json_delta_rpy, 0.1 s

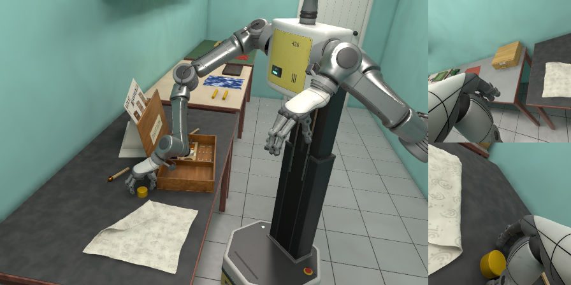R 703 -128 31, -1 -15 -99, 98 -22 3, 59, tips 12 13 134, 25 89 136, 7 88 136, -11 44 71. L 504 449 485, 0 0 -100, -100 0 0, 104, tips 9 10 133, 25 -112 135, 7 -113 135, -11 -113 131. Base. Camera 1078 996 868, -48 -75 -46, -86 51 6

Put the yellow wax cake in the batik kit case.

{}
